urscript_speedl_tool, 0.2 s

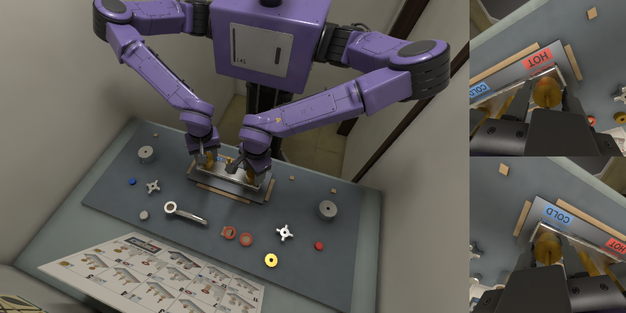R -103 652 424, 0 100 0, 96 0 29, 43. L 47 653 367, 0 100 0, 52 0 -85, 52. Base. Camera 744, -1 83 55, 100 2 0

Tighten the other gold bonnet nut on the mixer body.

speedl(in_tool([0.000, 0.000, 0.000, -0.01, 0.00, 1.99]), a=5) # right
rq_move(159) # right
speedl(in_tool([0.002, 0.001, 0.002, 0.01, 0.01, -1.99]), a=5) # left
rq_move(114) # left
set_base([0.000, 0.000, 0.00])
